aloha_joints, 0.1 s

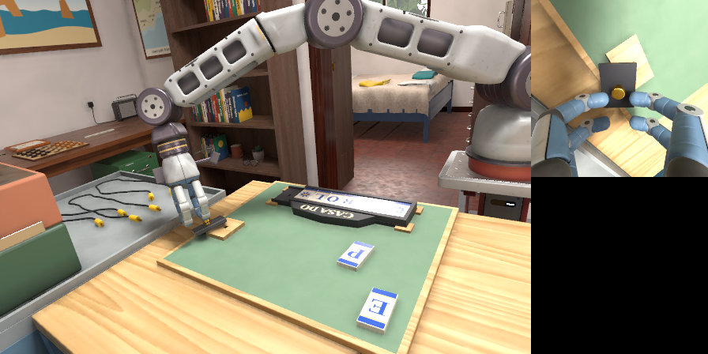R joints 52 63 53 14 73 -117, 792 -530 39, 11 25 -96, 49 83 27, 25, tips 18 -21 131, 18 20 130, -18 21 130, -18 -21 131. Torso joints 343. Base. Camera 1200 -5 369, -73 -58 -36, -58 81 -12
[0.910, 1.091, 0.918, 0.253, 1.282, -2.043, 0.20, 0.018, -0.021, 0.131, 0.018, 0.020, 0.130, -0.018, 0.021, 0.130, -0.018, -0.021, 0.131, 0.343, 0.000, 0.000, 0.000]

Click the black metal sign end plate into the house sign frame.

[0.909, 1.095, 0.911, 0.250, 1.291, -2.044, 0.20, 0.018, -0.021, 0.131, 0.018, 0.020, 0.130, -0.018, 0.020, 0.130, -0.018, -0.021, 0.130, 0.343, 0.000, 0.000, 0.000]
